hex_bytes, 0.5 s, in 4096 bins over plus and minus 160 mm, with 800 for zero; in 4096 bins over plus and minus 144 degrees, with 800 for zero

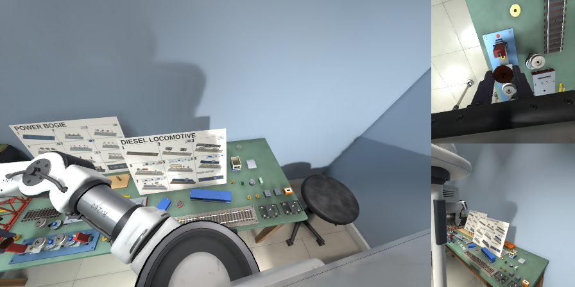R -683 558 80, -1 100 0, -15 0 99, 33. Base. Camera 674, 0 73 68, 100 0 0

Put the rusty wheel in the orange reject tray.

4E29624A2800818803FFF800800800
